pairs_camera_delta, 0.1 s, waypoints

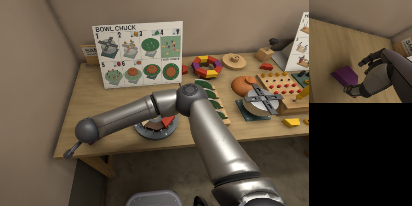R -254 124 592, 0 58 81, -63 -63 45, 33, tips 13 8 104, 13 70 105, 6 36 62, -8 34 55. Base. Head -6 54. Camera 1451, 0 -58 -81

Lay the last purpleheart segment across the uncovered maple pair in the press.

position x=+1 y=+15 z=+22 grip=-10 thumb thumb_x=+0 thumb_y=+6 thumb_z=+0 index index_x=+0 index_y=-8 index_z=+0 middle middle_x=+0 middle_y=+0 middle_z=+0 ring ring_x=+0 ring_y=+0 ring_z=+0 | head pan=+0.8 tilt=-0.5
